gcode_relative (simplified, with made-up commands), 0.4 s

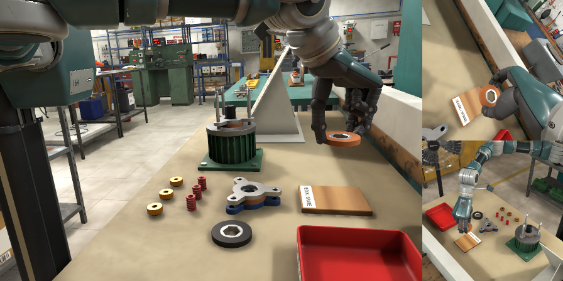R 661 -280 125, -1 0 -100, 90 43 -1, 52, tips 15 12 124, 24 78 125, 6 80 125, -10 41 57, -22 41 51. Base. Camera 484 -772 264, -6 96 -28, 100 5 -7

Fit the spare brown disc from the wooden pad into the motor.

G91 G1 X-34.4 Y46.0 Z58.1 A0.0 B0.0 C0.0 S37.3
M100 (little) -0.4 1.3 -1.2
